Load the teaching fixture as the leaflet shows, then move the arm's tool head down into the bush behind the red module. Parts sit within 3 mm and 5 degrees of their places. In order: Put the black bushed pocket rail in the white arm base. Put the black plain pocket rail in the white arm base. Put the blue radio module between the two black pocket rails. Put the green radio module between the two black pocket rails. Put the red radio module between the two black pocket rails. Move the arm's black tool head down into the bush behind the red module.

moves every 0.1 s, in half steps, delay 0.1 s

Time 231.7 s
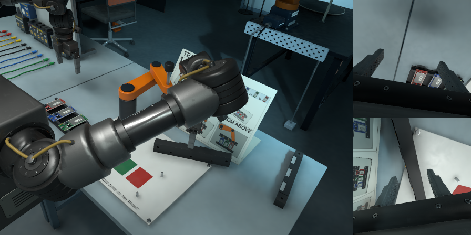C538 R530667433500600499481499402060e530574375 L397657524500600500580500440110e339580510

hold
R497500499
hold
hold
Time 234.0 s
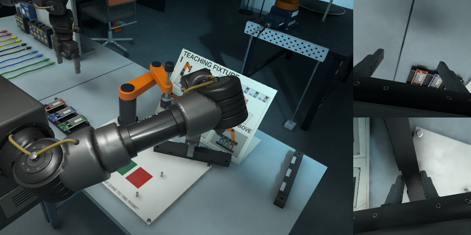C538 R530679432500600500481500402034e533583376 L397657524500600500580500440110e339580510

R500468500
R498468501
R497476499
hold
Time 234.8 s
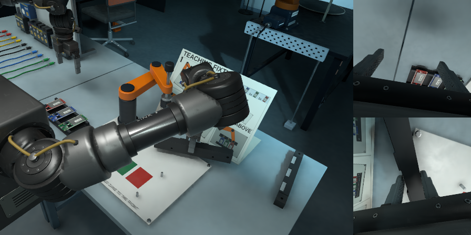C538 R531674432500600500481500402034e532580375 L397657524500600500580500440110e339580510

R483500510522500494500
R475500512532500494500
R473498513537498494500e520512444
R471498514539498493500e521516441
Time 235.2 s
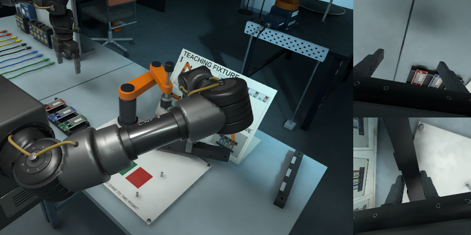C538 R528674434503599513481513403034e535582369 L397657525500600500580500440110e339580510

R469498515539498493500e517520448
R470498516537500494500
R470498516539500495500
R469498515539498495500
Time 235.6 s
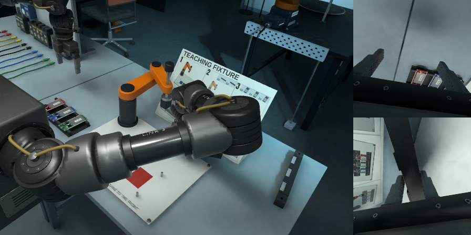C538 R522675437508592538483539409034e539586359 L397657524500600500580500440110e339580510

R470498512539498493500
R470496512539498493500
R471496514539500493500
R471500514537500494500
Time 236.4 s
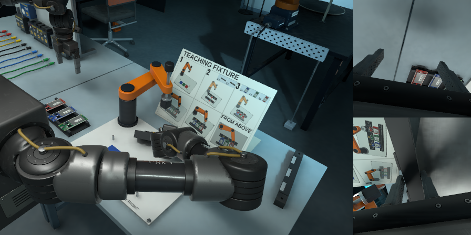C538 R512676442514564576488577438034e543609343 L397657525500600500580500440110e339580510

hold
hold
R497504499498500501500
R496504497490500502500e500472524
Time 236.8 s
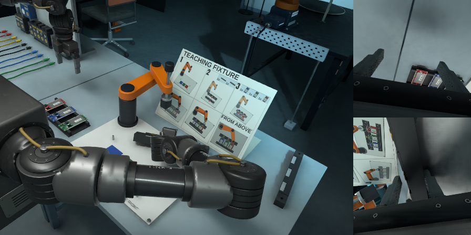C538 R511678442514561578489579440046e543612341 L397657524500600500580500440110e339580510

R496506495479500503507
R496508495471498505500
R497506495466500507513
R497512493460500508500
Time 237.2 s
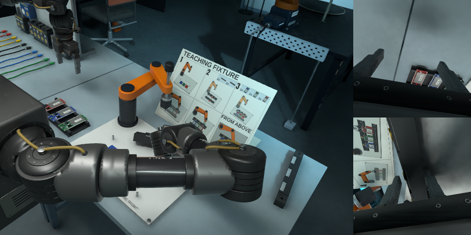C538 R511678442513569571488573432051e543604348 L397657525500600500580500440110e339580510

R498514490457500507508
R498514492457500507500
R499516489455500508508
R500516491455500508500e472462573
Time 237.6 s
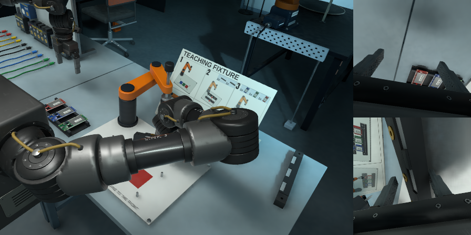C538 R511679443509585551485552416062e539592362 L397657525500600500580500440110e339580510

R500518491457500507500e470468572
R499516489459500506500
R500514487461502507500
R498510487465502505500
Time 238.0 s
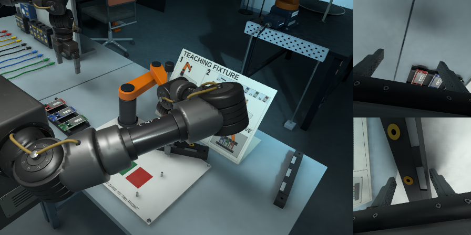C538 R511682442505597525483526405069e533586376 L397657524500600500580500440110e339580510

R500506491471500505500
R498504492478498504500
R499504494484500503500
R498502496489500501500
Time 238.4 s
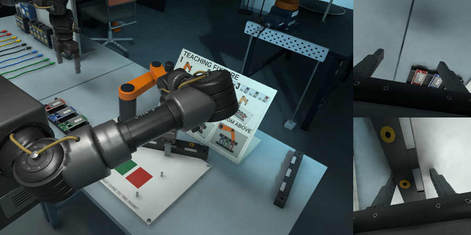C538 R511683439501600505482505402070e529585385 L397657524500600500580500440110e339580510

hold
R500500500
hold
hold
R502498504501500502500
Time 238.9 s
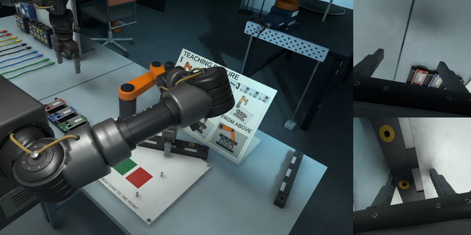C538 R511684439500600500482500402070e527585388 L397657524500600500580500440110e339580510

R503498507501500502460
R503498507501500502460
R502500504500500500460
hold
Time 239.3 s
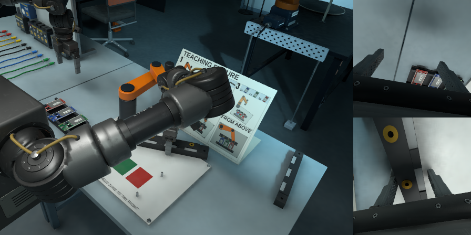C538 R511683440500600500482500402055e527585388 L397657524500600500580500440110e339580510

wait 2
R500498500
R500490500
R500480500
R500464500
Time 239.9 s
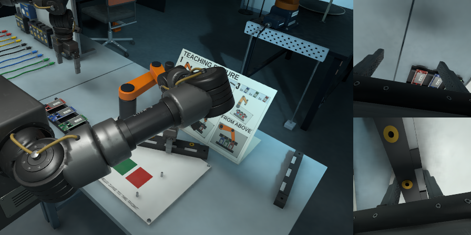C538 R511683440500600500482500402044e527585388 L397657524500600500580500440110e339580510

R499454498
R499454498
R497466499
R498480501e494482501
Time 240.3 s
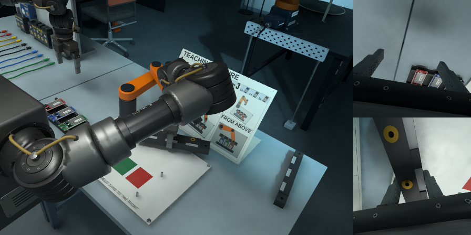C538 R511676440500600500482500402044e527580386 L397657524500600500580500440110e339580510

hold
hold
hold
hold
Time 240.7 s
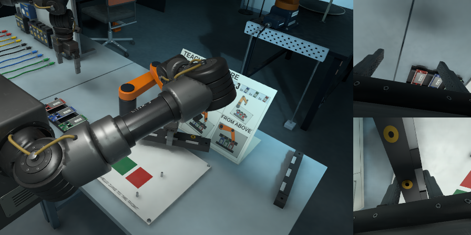C538 R511674440500600500482500402044e526578386 L397657524500600500580500440110e339580510

hold
R500480500
R494466496500502500500
R470464488500514500500
R442474476500528500500
R426484469500538500500
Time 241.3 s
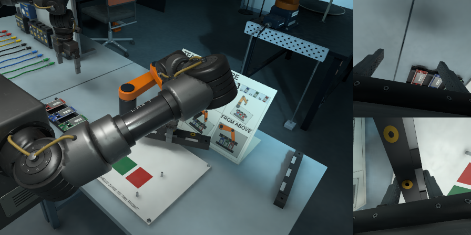C538 R509670439499600500479500402044e526576385 L397657525500600500580500440110e339580510

R420490467500540500500
R417494464498540501500e488492512
R417496464498540501500e484490518
R426504469498536501500e484496523
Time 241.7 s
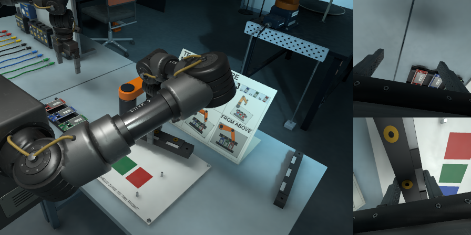C538 R494668433500600500453500412044e525574385 L397657524500600500580500440110e339580510

R439516474498530501500e488506526
R463526482498518501500
R486530493
R497528499
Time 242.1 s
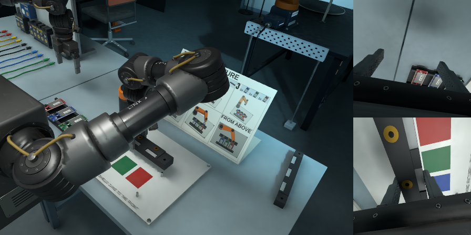C538 R482671428500600500435500424044e523575390 L397657524500600500580500440110e339580510

R500522500
R499510498
hold
hold
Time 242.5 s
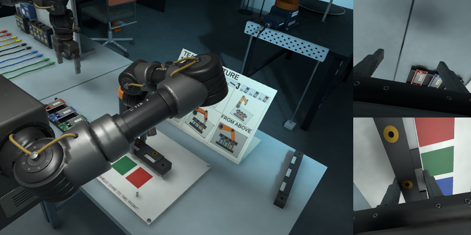C538 R482676428500600499435499424044e523579392 L397657524500600500580500440110e339580510

R500496500
hold
R500500500
R498506501
R498508501502500499500
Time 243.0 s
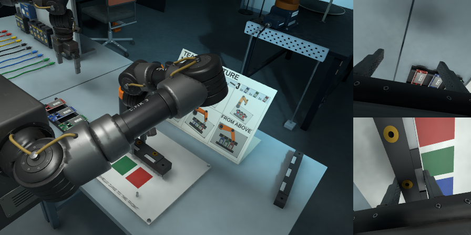C538 R482676428500600499435500424044e523580392 L397657524500600500580500440110e339580510

R496510502
R497506499
R500504496
R503500496
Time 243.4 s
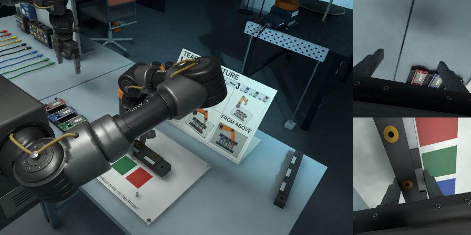C538 R482679428500600500435500424044e523581393 L397657524500600500580500440110e339580510

R504500500
R502500504
R500500504
R497502504
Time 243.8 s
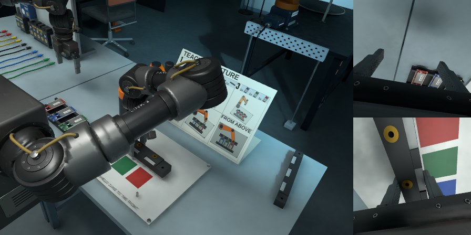C538 R482679428500600500435500424044e523582393 L397657524500600500580500440110e339580510

R500508500
R500516500
R499520498
R499514498
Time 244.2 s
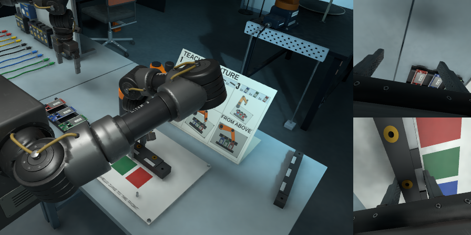C538 R482681428500600500435500424044e524584394 L397657524500600500580500440110e339580510

R500506500
R500500500
hold
hold
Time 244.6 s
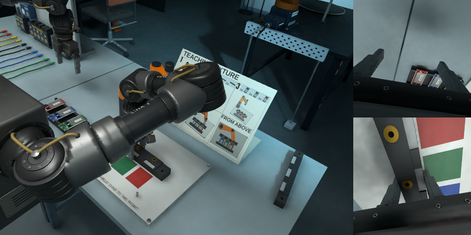C538 R482683428500600500435500424044e524585394 L397657524500600500580500440110e339580510

R500504500500500500518
hold
hold
hold
hold
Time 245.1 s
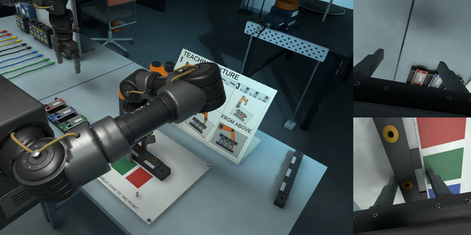C538 R482684428500600500435500424062e524586394 L397657524500600500580500440110e339580510

hold
R499490498
R500478500
R503454501e496458486
R506428499500498500500
